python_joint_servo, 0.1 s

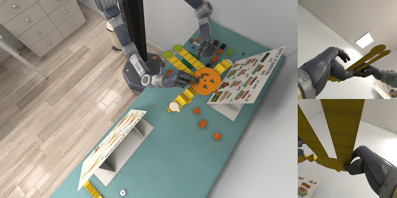R joints -5 43 8 57 122 -46 -105, 714 -52 334, 72 69 -6, 10 -1 99, 0, tips 15 40 124, 24 49 125, 9 51 124, -9 40 60, -20 38 54. L joints 38 54 -80 68 26 53 43, 610 41 328, 48 -87 6, -4 -10 -99, 35, tips 15 -22 124, 24 -71 125, 6 -72 125, -10 -40 66, -21 -39 60. Torso joints 556. Base. Camera 910 -362 920, -35 14 -93, 47 88 -4
right.servo_j([-0.084, 0.751, 0.142, 1.001, 2.129, -0.798, -1.841])
right.gripper.move(0.000)
right.move_thumb(0.015, 0.040, 0.124)
right.move_index(0.024, 0.049, 0.125)
right.move_middle(0.009, 0.051, 0.124)
right.move_ring(-0.009, 0.040, 0.060)
right.move_little(-0.020, 0.038, 0.054)
left.servo_j([0.664, 0.949, -1.400, 1.184, 0.456, 0.924, 0.754])
left.gripper.move(0.035)
left.move_thumb(0.015, -0.022, 0.124)
left.move_index(0.024, -0.071, 0.125)
left.move_middle(0.006, -0.072, 0.125)
left.move_ring(-0.010, -0.040, 0.066)
left.move_little(-0.021, -0.039, 0.060)
torso.move(0.556)
base.move(0.000, 0.000, 0.000)

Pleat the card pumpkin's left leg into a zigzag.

right.servo_j([-0.084, 0.749, 0.142, 1.003, 2.129, -0.798, -1.841])
right.move_thumb(0.019, 0.070, 0.108)
right.move_index(0.018, 0.031, 0.117)
right.move_middle(0.006, 0.040, 0.117)
right.move_ring(-0.009, 0.040, 0.059)
right.move_little(-0.020, 0.039, 0.054)
left.servo_j([0.570, 0.946, -1.360, 1.128, 0.488, 0.919, 0.704])
left.gripper.move(0.029)
left.move_thumb(0.015, -0.024, 0.124)
left.move_index(0.024, -0.067, 0.125)
left.move_middle(0.006, -0.068, 0.125)
left.move_little(-0.021, -0.039, 0.059)
